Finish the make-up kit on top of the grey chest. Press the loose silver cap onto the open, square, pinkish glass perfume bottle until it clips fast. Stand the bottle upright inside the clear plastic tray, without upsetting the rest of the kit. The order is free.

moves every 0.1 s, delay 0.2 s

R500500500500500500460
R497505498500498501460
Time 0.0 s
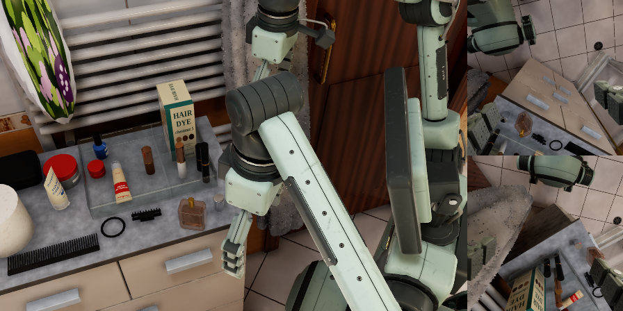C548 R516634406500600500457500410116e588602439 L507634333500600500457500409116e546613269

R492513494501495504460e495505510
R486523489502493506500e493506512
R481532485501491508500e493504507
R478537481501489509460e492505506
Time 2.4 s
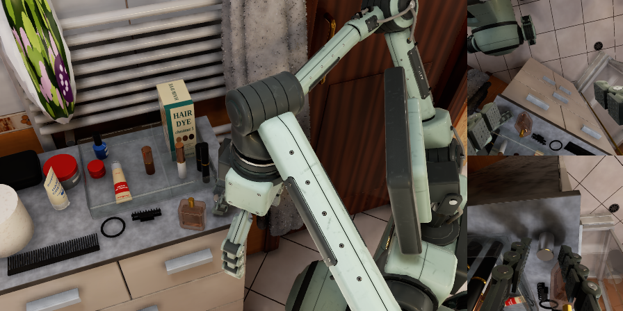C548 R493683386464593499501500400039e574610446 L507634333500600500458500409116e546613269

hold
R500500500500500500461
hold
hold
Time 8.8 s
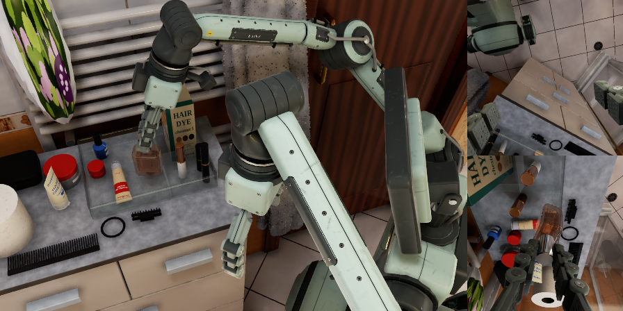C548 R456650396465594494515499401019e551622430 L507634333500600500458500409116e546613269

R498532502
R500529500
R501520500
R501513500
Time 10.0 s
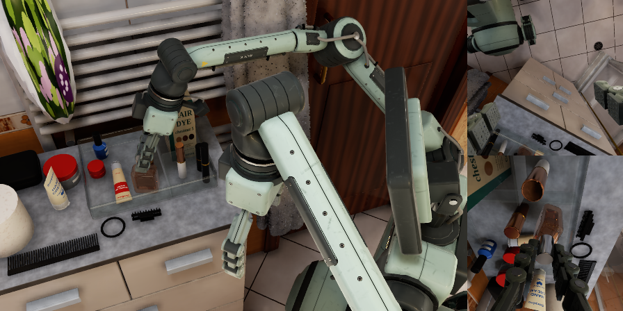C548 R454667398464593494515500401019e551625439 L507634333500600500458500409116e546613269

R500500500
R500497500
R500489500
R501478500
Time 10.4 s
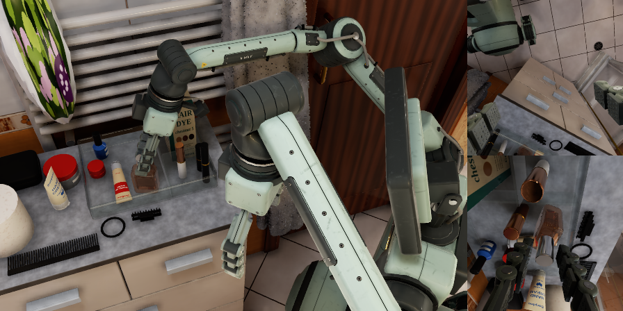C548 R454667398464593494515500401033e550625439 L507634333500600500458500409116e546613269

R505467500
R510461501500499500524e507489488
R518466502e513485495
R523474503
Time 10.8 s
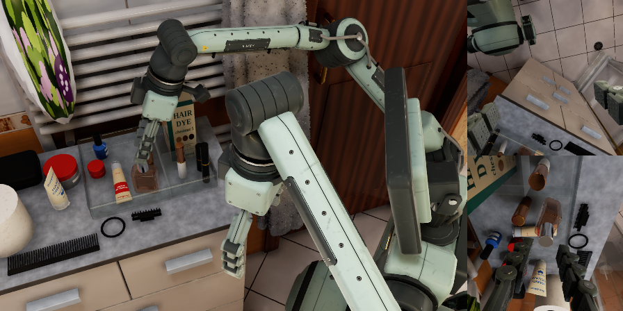C548 R456653398464593494515500401033e552622435 L507634333500600500458500409116e546613269

R520483503
R514489503
R507495501
hold
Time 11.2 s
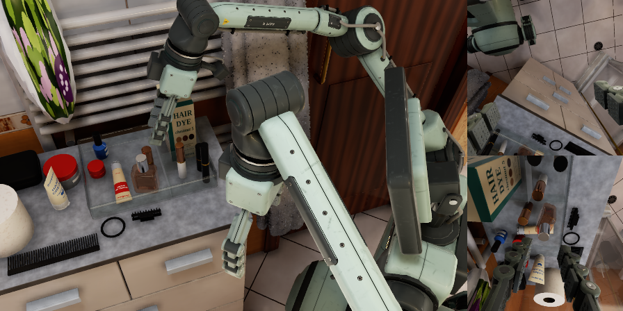C548 R464645399464593494515500401048e558617437 L507634333500600500458500409116e546613269

hold
hold
hold
hold
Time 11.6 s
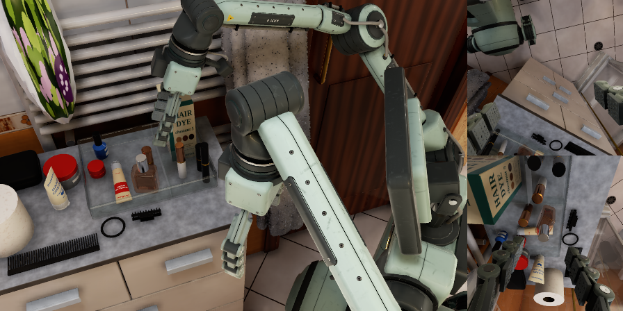C548 R465644399464593494515500401057e559617437 L507634333500600500457500409116e546613269

hold
hold
hold
hold
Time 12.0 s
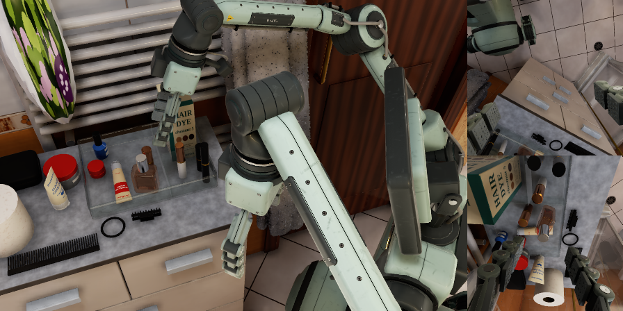C548 R465644399464593494515500401057e559617437 L507634333500600500458500409116e546613269

hold
hold
hold
hold
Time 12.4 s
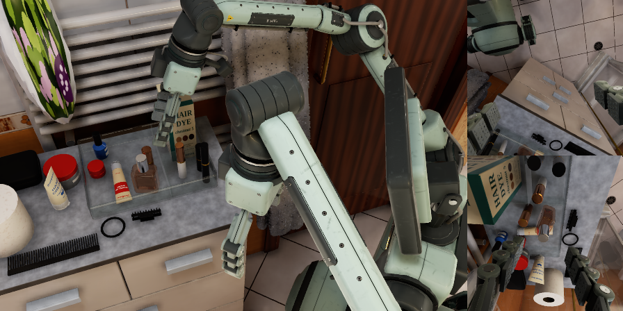C548 R465644399464593494515500401057e559617437 L507634333500600500458500409116e546613269

hold
hold
hold
hold
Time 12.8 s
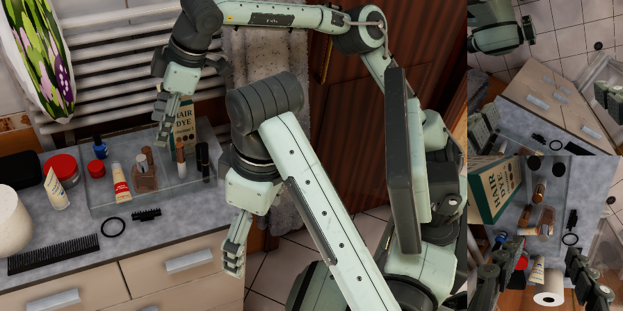C548 R465644399464593494515500401057e559617437 L507634333500600500458500409116e546613269

hold
hold
hold
hold
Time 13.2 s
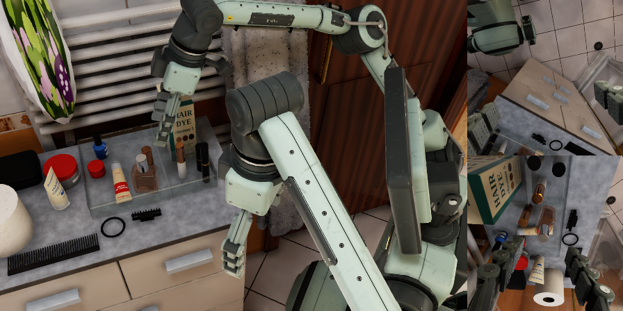C548 R465644399464593494515500401057e559617437 L507634333500600500458500409116e546613269

done
